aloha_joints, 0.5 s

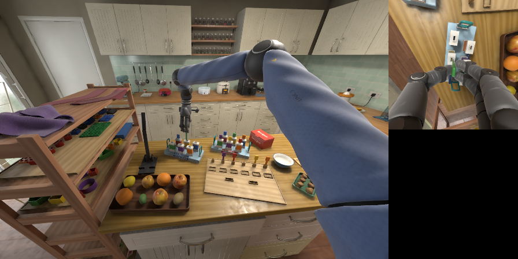R joints 115 8 -124 66 -73 39 -12, 931 -27 194, -7 3 -100, -92 38 8, 3, tips 0 -13 176, 15 13 178, -15 12 178. Torso joints 699. Base. Head -5 30. Camera 149 -12 640, 86 -8 -50, -9 -100 0
[2.012, 0.133, -2.170, 1.150, -1.280, 0.683, -0.213, 0.02, 0.000, -0.013, 0.176, 0.015, 0.013, 0.178, -0.015, 0.012, 0.178, 0.699, 0.000, 0.000, 0.000, -0.090, 0.515]

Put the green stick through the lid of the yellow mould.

[2.007, 0.134, -2.168, 1.151, -1.279, 0.680, -0.212, 0.00, 0.000, -0.004, 0.173, 0.015, 0.006, 0.175, -0.015, 0.005, 0.175, 0.699, 0.000, 0.000, 0.000, -0.088, 0.515]
